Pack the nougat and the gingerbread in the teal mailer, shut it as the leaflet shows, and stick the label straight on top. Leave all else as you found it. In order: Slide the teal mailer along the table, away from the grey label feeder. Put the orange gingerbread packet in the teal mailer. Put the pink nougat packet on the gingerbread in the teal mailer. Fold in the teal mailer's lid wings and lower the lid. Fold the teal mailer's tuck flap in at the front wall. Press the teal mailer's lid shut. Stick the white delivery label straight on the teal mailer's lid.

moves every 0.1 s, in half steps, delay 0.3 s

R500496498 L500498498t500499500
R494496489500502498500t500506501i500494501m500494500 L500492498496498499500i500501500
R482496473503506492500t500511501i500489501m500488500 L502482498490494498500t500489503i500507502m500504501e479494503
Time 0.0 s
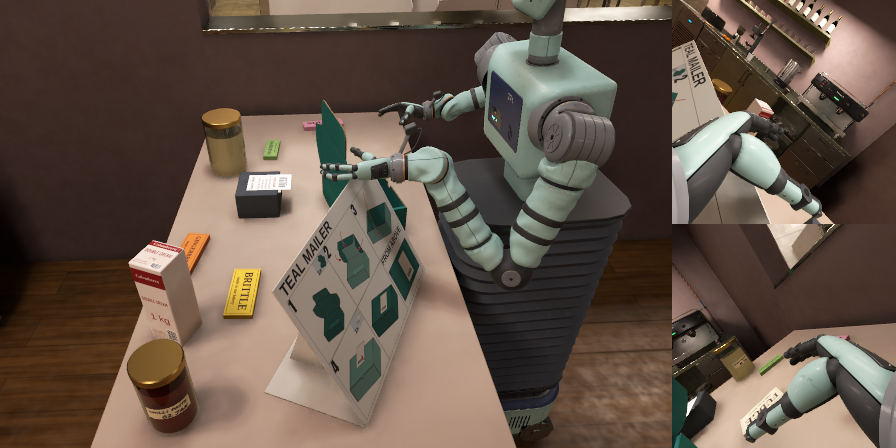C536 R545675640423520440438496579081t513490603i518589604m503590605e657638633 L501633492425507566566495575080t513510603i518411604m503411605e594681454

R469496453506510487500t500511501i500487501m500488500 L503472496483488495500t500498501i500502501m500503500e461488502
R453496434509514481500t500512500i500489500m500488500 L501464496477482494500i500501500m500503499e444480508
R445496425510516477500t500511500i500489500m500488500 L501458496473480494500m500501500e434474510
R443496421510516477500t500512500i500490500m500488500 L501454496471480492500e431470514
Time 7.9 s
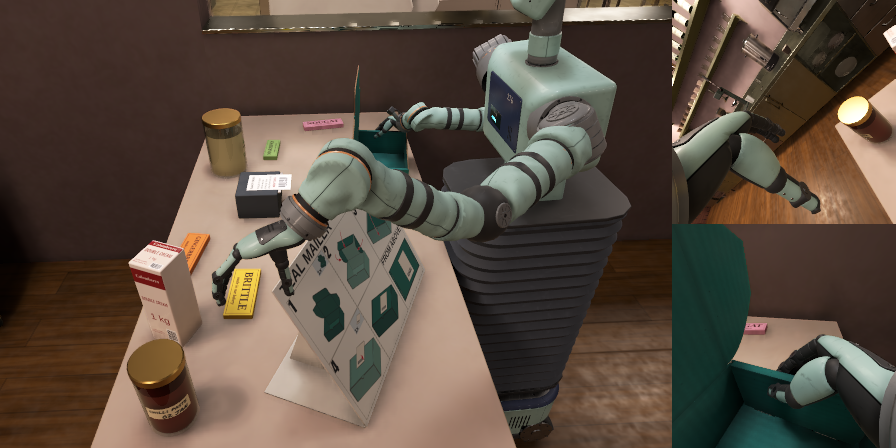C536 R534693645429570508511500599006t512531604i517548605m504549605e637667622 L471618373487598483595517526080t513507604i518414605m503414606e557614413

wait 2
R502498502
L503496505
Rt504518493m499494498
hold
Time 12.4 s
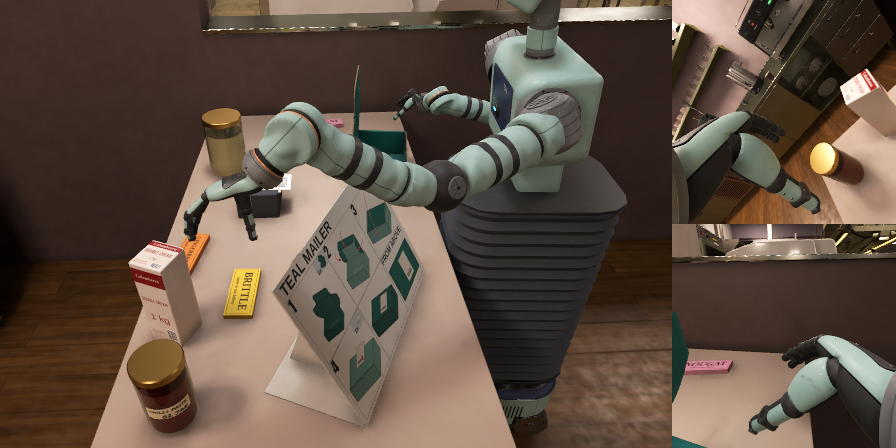C536 R557677663431566528524484596076t513495605i518584606m503583606e652669629 L452617414484597484598518510080t513507604i518414605m503414606e545613435

B492479462
B496488478
B500495490
B504496486
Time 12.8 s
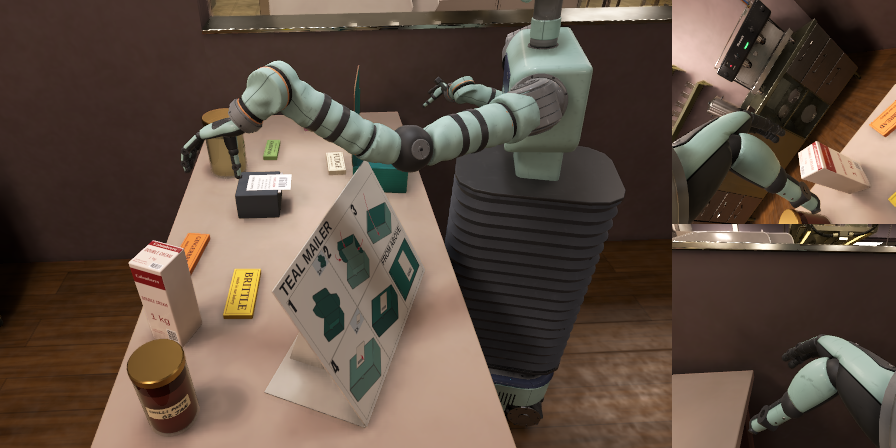C536 R586677686436566539540484590076t513495605i518584606m503583606e674669636 L440617459482597487598518493080t513507604i518414605m503414606e535613465

B508491472
L499496506 B512486457
B515482445
B517478437
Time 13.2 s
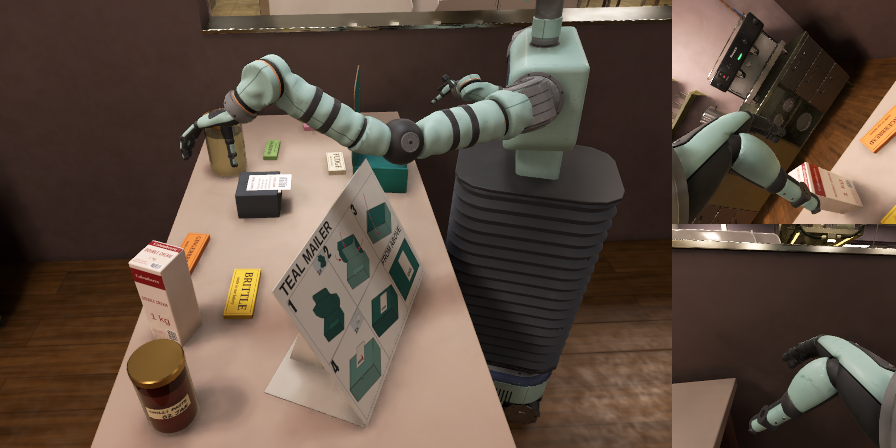C536 R593676690439566543545484588076t513495605i518584606m503583606e680670637 L435618471481598489598518488080t513507604i518414605m503414606e531613475

B518477433
B518478432
B517479436
B515481444
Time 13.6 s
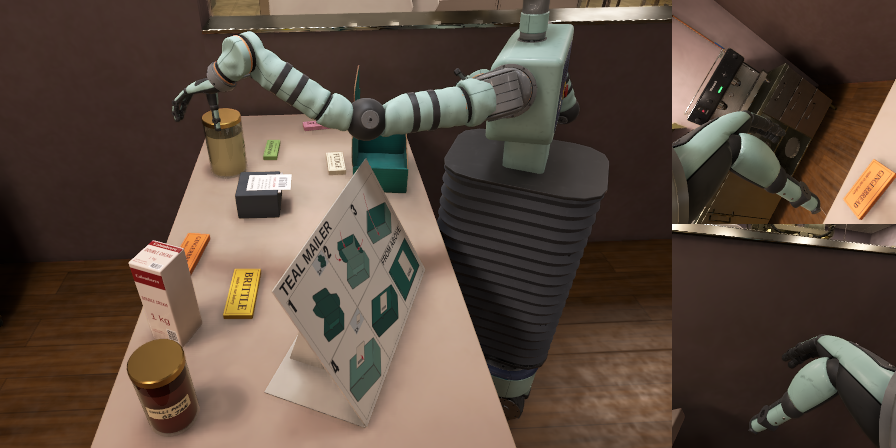C536 R614677706447566553559484579076t513495605i518584606m503583606e689669638 L420618518479598492594517471080t513507604i518414605m503414606e516613501

B512486456
B508491471
B504495487
hold
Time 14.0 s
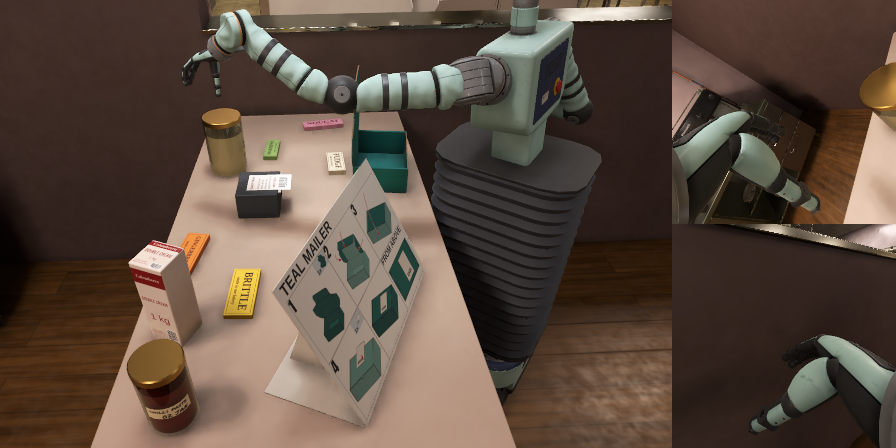C536 R638677717458566562573484567076t513495605i518584606m503583606e700669636 L412618569478598496587517454080t513507604i518414605m503414606e504613536

hold
hold
hold
hold
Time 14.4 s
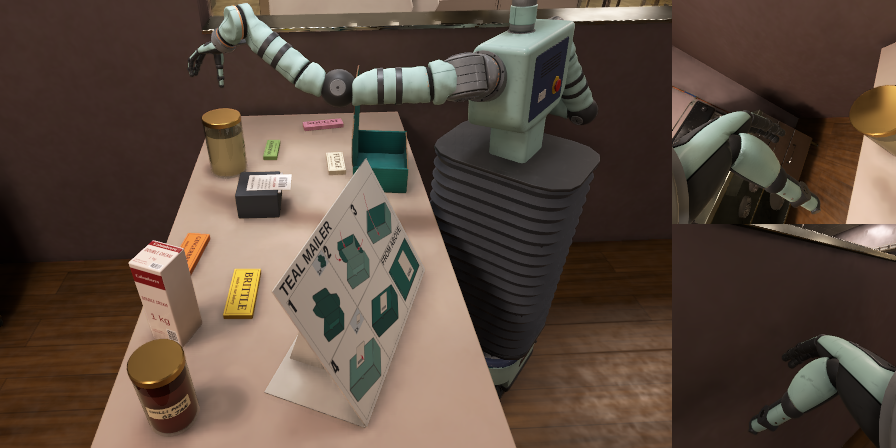C536 R644677719460566564575484564076t513495605i518584606m503583606e703669635 L412617579478597497585518451080t513507604i518414605m503414606e501613546

hold
hold
hold
R483494495500496500500i500499500m500499500 L499510482496498499500
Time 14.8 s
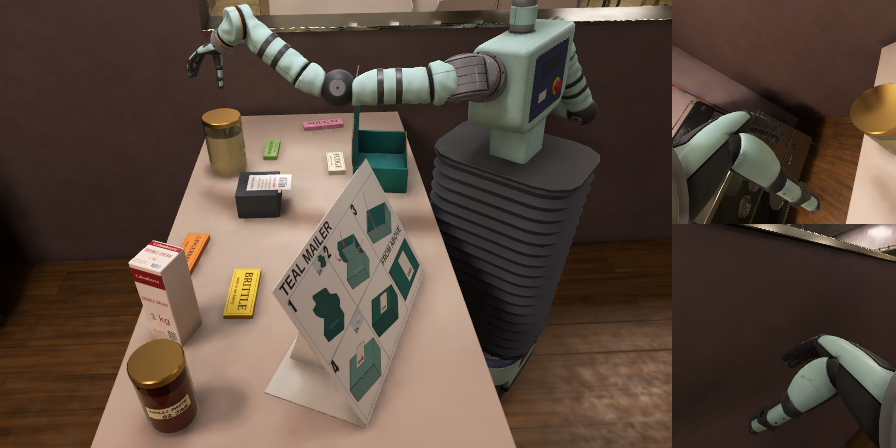C536 R643677719460566564575484564076t513495605i518584606m503583606e703669636 L412618579478598497585518451080t513507604i518414605m503414606e501613546

R456492495498490498500t500502500 L496526463492494499500
R432488494497484495500t500508501i500495501m500498500 L492542444488492498500
R415484489495480493500t500501500i500501500m500500499e449526545 L489554427484490500500
R405482488495478493500t500506501i500496501m500497500e440524550 L486560421482488499500
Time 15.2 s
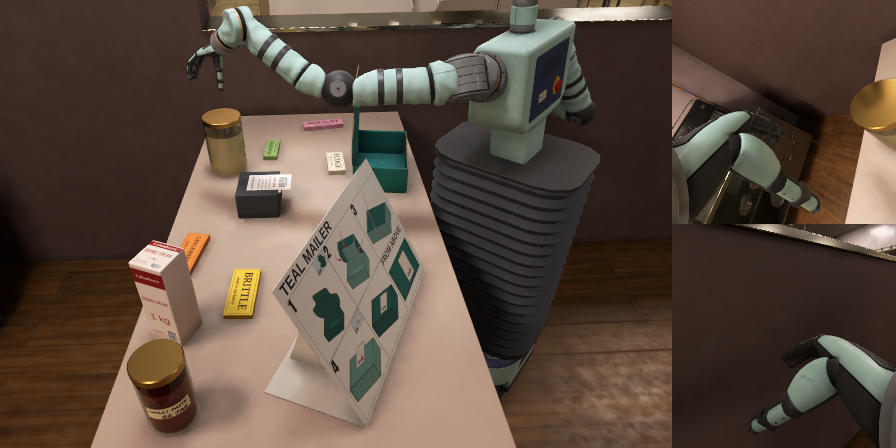C536 R640676719459566563574484565075t513495605i518583606m503583606e702670636 L412619576478597494586516452080t513507604i518414605m503414606e501613545

R403482489495476495500t500498499i500501499m500499500e432524546 L488560419480488497500
R403482489495476495500t500502500i500499500m500498500e427522543 L488560419480488497500
R404482490495476495500t500510500i500495500m500496500e425518543 L488560419482488499500
R404484490495476495500t500498499i500500499m500501500e421512541 L490558422482488499500
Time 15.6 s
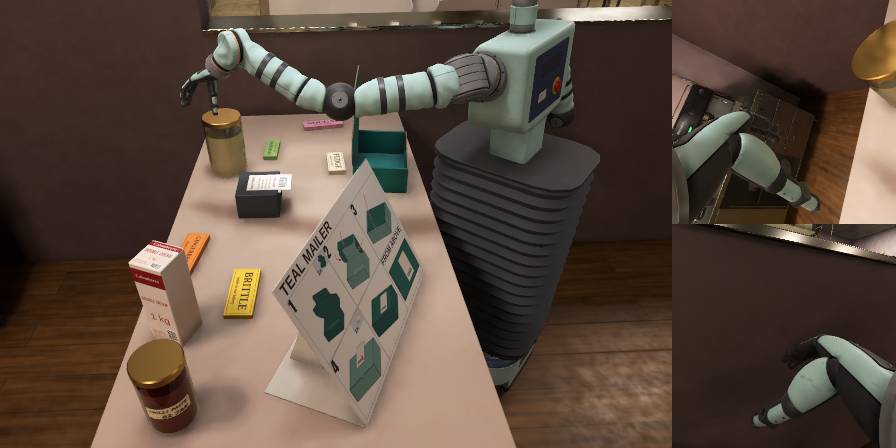C536 R620673716454571554562483576068t513501606i518580606m503581605e690676645 L409632560481596481590510457080t513507604i518414605m503414606e502618538

R403484489495476495500t500495499e419508538 L491556426482488499500
R403482489495476495500e418502536 L493542442486492500500
R404482490495476495500i500502500e420496534 L496526461490494498500
R404482490495476495500e420492532 L501510480
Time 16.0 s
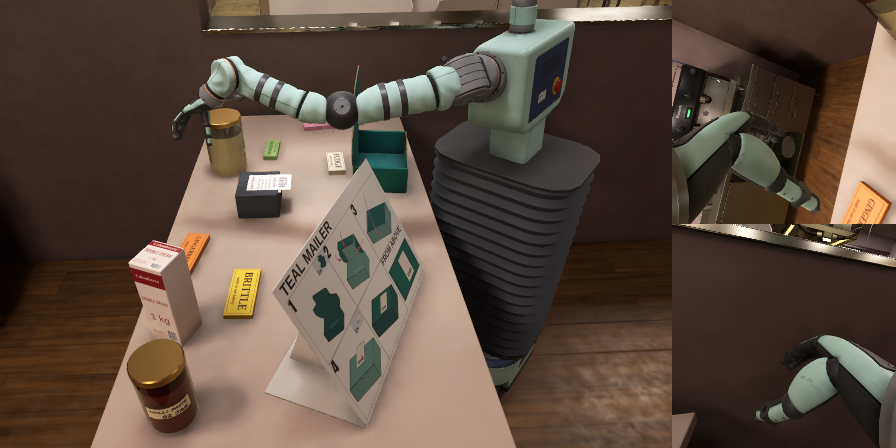C536 R598670713449575542547483587063t513503605i518578606m503579605e673680654 L406646542485593466594503465080t513507604i518414605m503414606e503621533

R404484490495476495500e421486530
R404484490495476495500e423482529
R404482490497476495500e425476529
R404482490497476495500e427470529 L504496501
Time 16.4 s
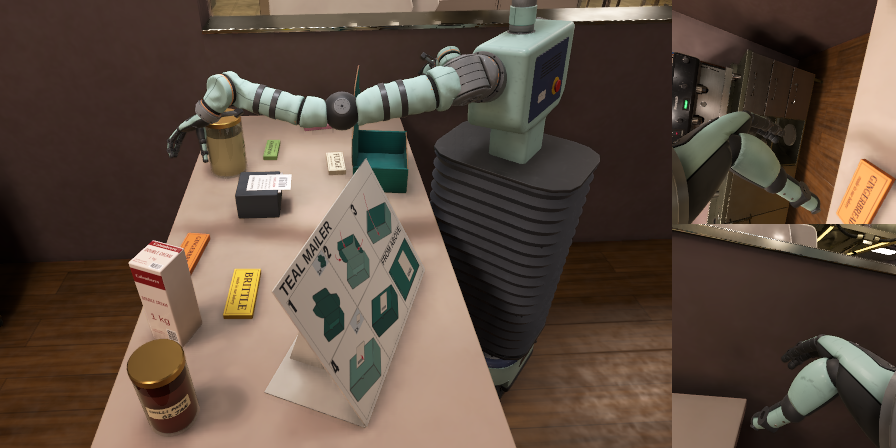C536 R575667711446579529530485594071t513498604i518581605m503581605e655679661 L404652534487591460595500468080t513507604i518414605m503414606e503621532

R403482489495476495500e427466527
R402482491495478495500e427460527
R402482491495478495500e429456526
R404482490495476495500e432452524
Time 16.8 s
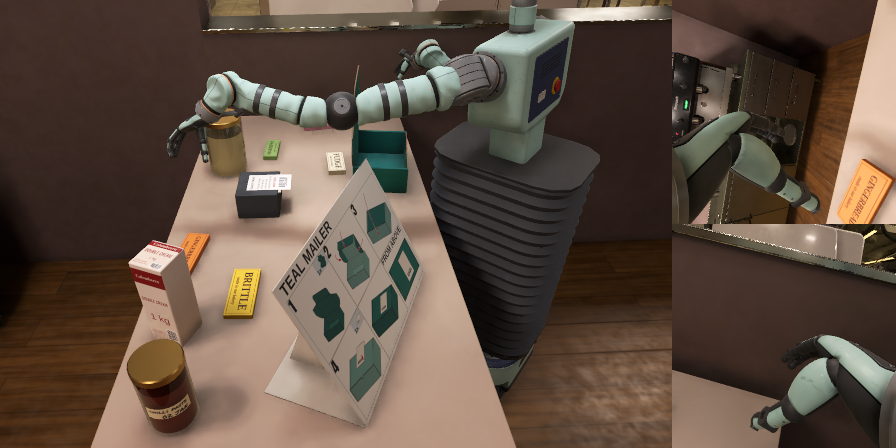C536 R553664708446582517512487598071t513498604i518581605m503581605e638674667 L404652534487591460595500468080t513507604i518414605m503414606e503621532

R404484490495476495500e434448522
R404484491495476495500e434442520
R404482491495476495500e433434516
R403482489494478497500e432428510
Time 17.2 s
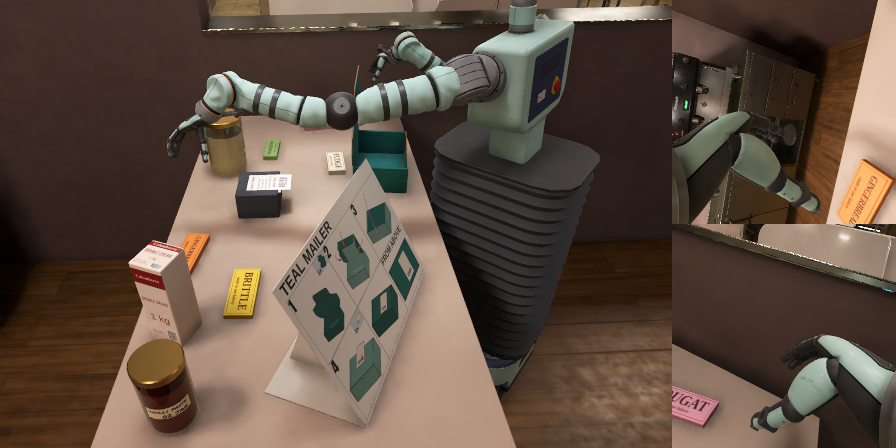C536 R531661705449586505493491599071t513498604i518581605m503581605e622665672 L404652534487591460595500468080t513507604i518414605m503414606e503621532

R403482489494478497500e433414512
R406484490495478495500e434404508
R414484495494478497500
R432486496494484499500
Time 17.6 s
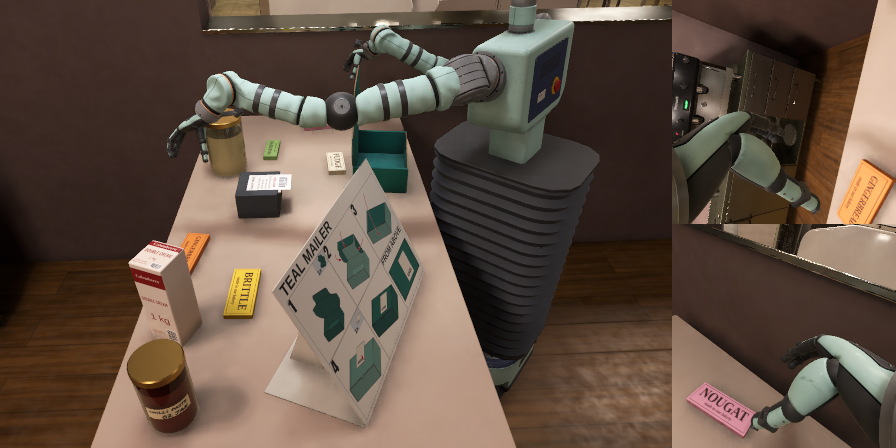C536 R508658702453588492476495597071t513498604i518581605m503581605e606651675 L404652534487591460595500468080t513507604i518414605m503414606e503621532

R456488495496490499500
R482492499
hold
hold
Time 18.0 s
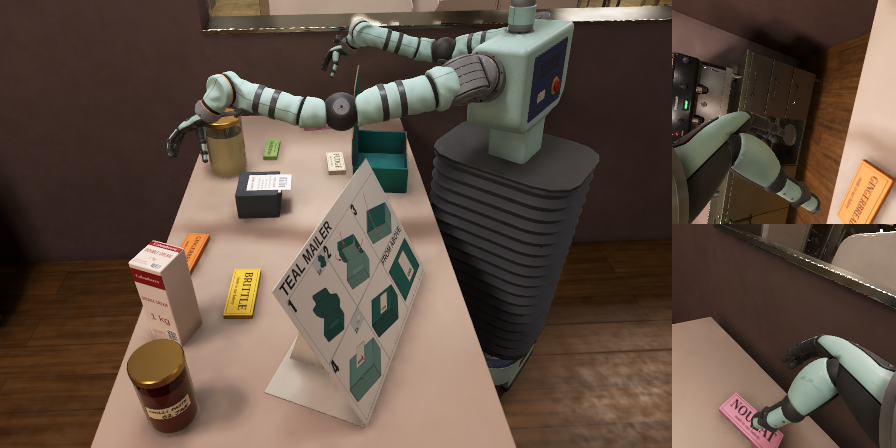C536 R490655700458589483462500593071t513498604i518581605m503581605e592631674 L404652534487591460595500468080t513507604i518414605m503414606e503621532

R506498501
hold
hold
R506496499
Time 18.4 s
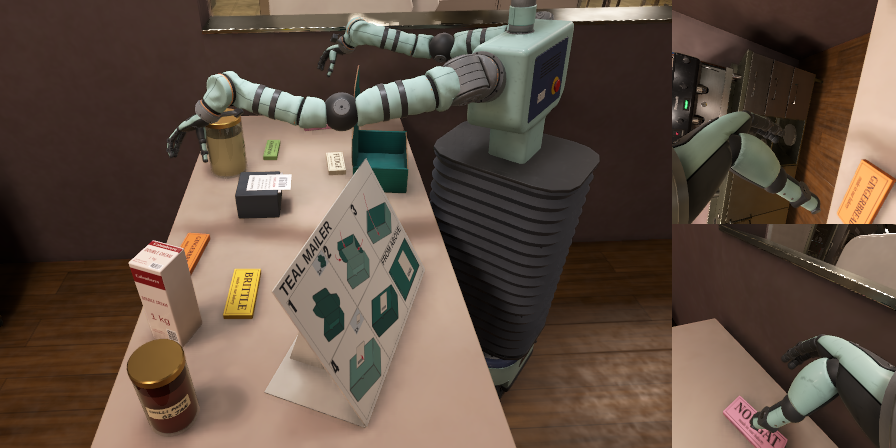C536 R489655700458589482461500592071t513498604i518581605m503581605e590627672 L404652534487591460595500468080t513507604i518414605m503414606e503622532

R508496499 L508494501
L508494501
hold
hold
R504500499 L506500501
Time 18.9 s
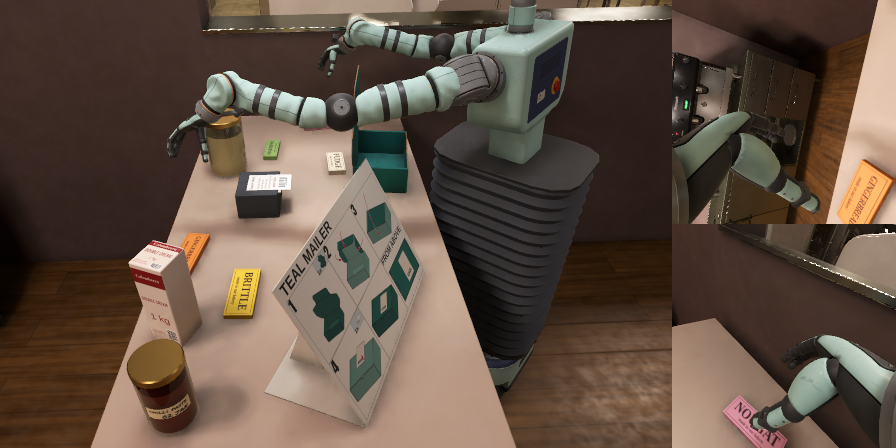C536 R489655700458589482461500592071t513498604i518581605m503581605e590627672 L404652534487591460595500468080t513507604i518414605m503414606e504622532

R504510499e495514495 L506510501e497514506
R504526499e491538495 L504522501e495534505
R502538500500498498500e490556497 L504534501498500500500e493548503
R502546502e490564498 L502544502e494556501
R502554500e492570499 L502552500e494562501
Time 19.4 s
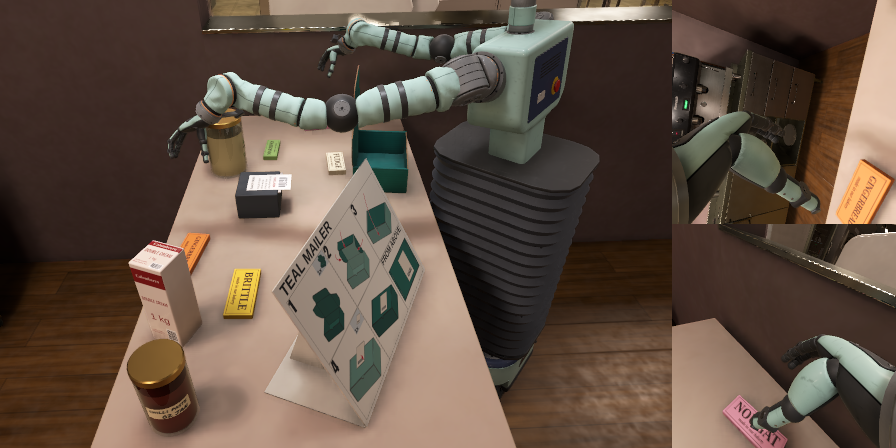C536 R489656699458589482461500592071t513498604i518581605m503581605e590629672 L405653534487591460595500468080t513507604i518414605m503414606e504623531

R504546499e492566499 L504544501e494560499
R504536499e492562501 L506536499e494554499
R504536499e490558500 L506534499500500500500e492552499
R504534499e488558500 L506532501e492550501
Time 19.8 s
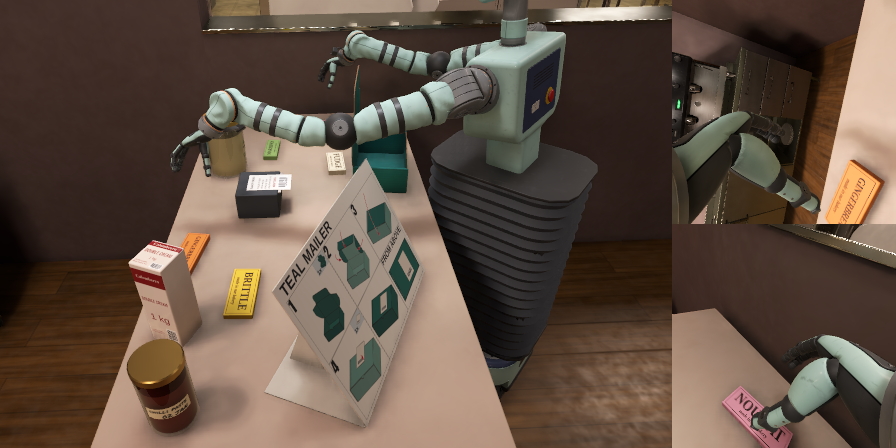C536 R489668700459589482460501592071t513498604i518581605m503581605e589644672 L404665534487590459595499468080t513507604i518414605m503414606e503636531

R504534501498500500500e488558498 L504534501e492552501
R502536500e488560498 L504536501e492552501
R502538500e488562498 L504536501e492554501
R504534499e486562498 L504532499e492552501
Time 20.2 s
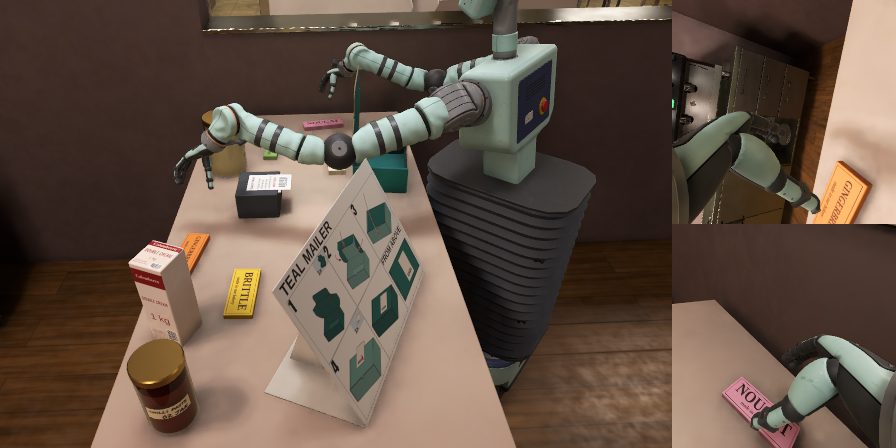C536 R489677700459589482460500592071t513498604i518581605m503581605e587659672 L404674534487590459595499468080t513507604i518414605m503414606e502649529

R504532499e486562496 L504530499e490550500
R504534499e485562494 L504534501e490552500
R502532498e483562491 L504534501e490554500
R502532500e481562489 L504530499e490554498
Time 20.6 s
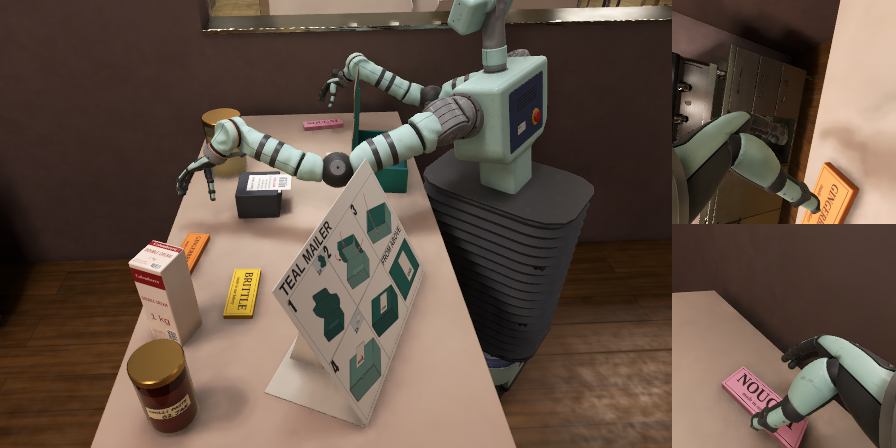C536 R489686700459589481460502592071t513498604i518581605m503581605e585673671 L404683534487590459595499468080t513507604i518414605m503414606e500661528

R504526501502500502500e478562485 L504524499e490552498
R504514499e476552482 L506514499e490544500
R505500497e481526481 L506502499502500502500e492524501
R504492499502502500500e490504486 L506494499
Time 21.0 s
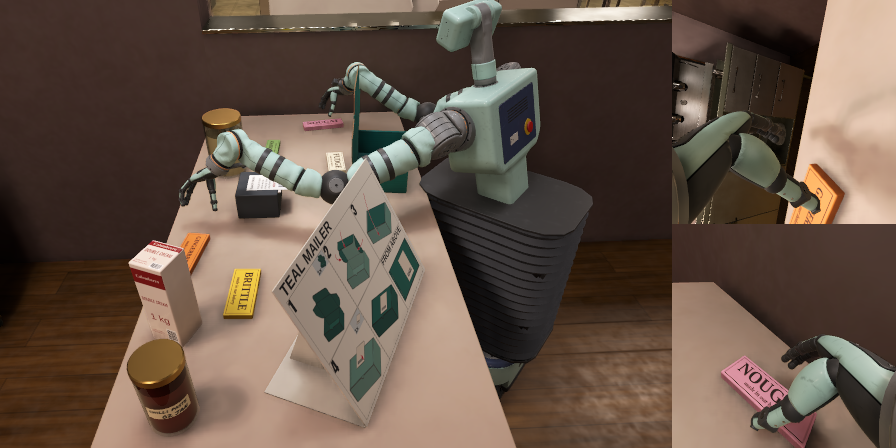C536 R489695700459589481460501592071t513498604i518581605m503581605e582688669 L404691534487590459595499468080t513507604i518414605m503414606e499674527

hold
R504500499500500500500
hold
hold
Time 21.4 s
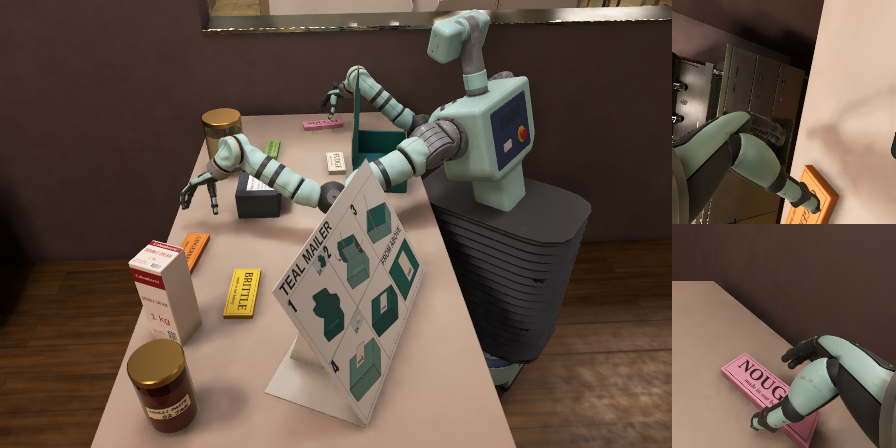C536 R489696700458589482461500592071t513498604i518581605m503581605e578696665 L404693534486591460595501468080t513507604i518414605m503414606e498680526

R495514505501502494500t500503500i500498500m500499500e500490516 L499504480500498500500
R488526510503506490500t500508501i500495501m500497500e498482528 L496510457500494500500
R488532512503506490500t500503500i500498500m500499500e499480530 L493516442500492500500
R490536513503504490500t500498500e500482528 L492520432500492498500
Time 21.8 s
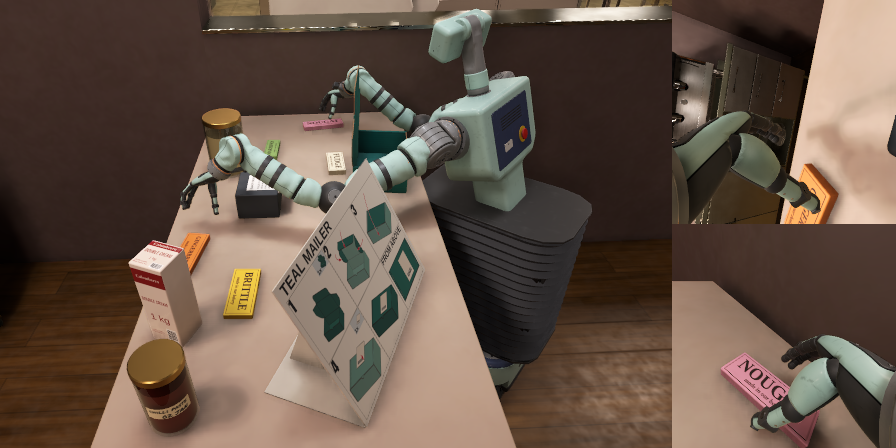C536 R489696700458589482461500592071t513498604i518581605m503581605e578695665 L405693534486591460595500468080t513507604i518414605m503414606e498680526

R495530509i500502500e503490523 L493522428500492498500
R501526504500502498500i500501500e506498515 L493522428500490500500
R504522501e506500511 L492520432500490502500
R504518499e506502511 L495522443500492500500
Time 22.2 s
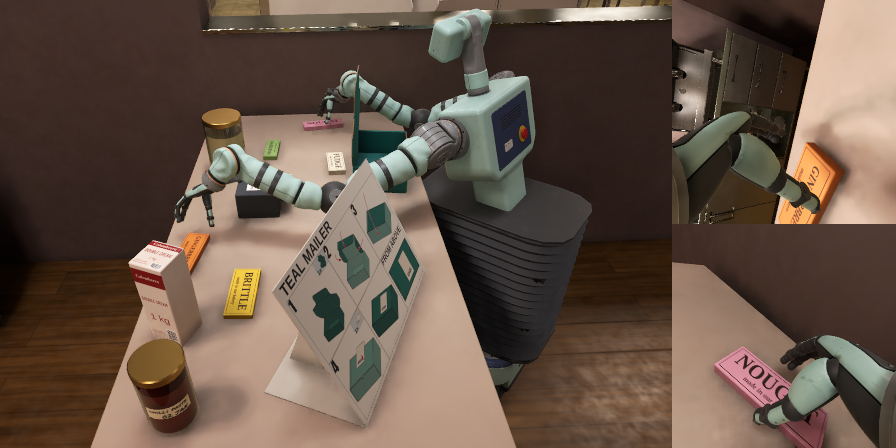C536 R486703702465592486464500593065t513502605i518578606m503580605e578692671 L403697522489591460596500473080t513507604i518414605m503414606e499678523

R502508498e503500507 L498524463
R502506500 L500526486500498500500
Rm500498501 L502526498
L504522501
